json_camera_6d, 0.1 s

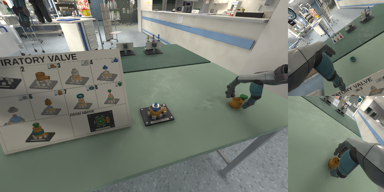R 442 16 532, 0 79 61, -19 -60 78, 58, tips 22 19 153, 34 97 155, 9 98 154. L -340 -244 356, -1 79 62, 27 60 -76, 119, tips 21 14 152, 30 -130 154, 6 -130 154. Base. Camera 383, 0 -79 -62
{"right": {"position": [0.442, 0.016, 0.532], "rotation": [-0.981, 0.119, -0.152, -0.193, -0.601, 0.776], "gripper": 0.058, "thumb": [0.022, 0.019, 0.153], "index": [0.034, 0.097, 0.155], "middle": [0.009, 0.098, 0.154]}, "left": {"position": [-0.340, -0.244, 0.356], "rotation": [0.964, -0.157, 0.214, 0.265, 0.596, -0.758], "gripper": 0.119, "thumb": [0.021, 0.014, 0.152], "index": [0.030, -0.130, 0.154], "middle": [0.006, -0.130, 0.154]}, "base": [0.000, 0.000, 0.000]}

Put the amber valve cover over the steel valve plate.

{"right": {"position": [0.442, 0.021, 0.535], "rotation": [-0.981, 0.119, -0.151, -0.193, -0.601, 0.775], "gripper": 0.058, "thumb": [0.022, 0.019, 0.153], "index": [0.034, 0.097, 0.155], "middle": [0.009, 0.097, 0.154]}, "left": {"position": [-0.340, -0.244, 0.356], "rotation": [0.964, -0.157, 0.214, 0.265, 0.596, -0.758], "gripper": 0.119, "thumb": [0.021, 0.014, 0.152], "index": [0.030, -0.130, 0.154], "middle": [0.006, -0.130, 0.154]}, "base": [0.000, 0.000, 0.000]}
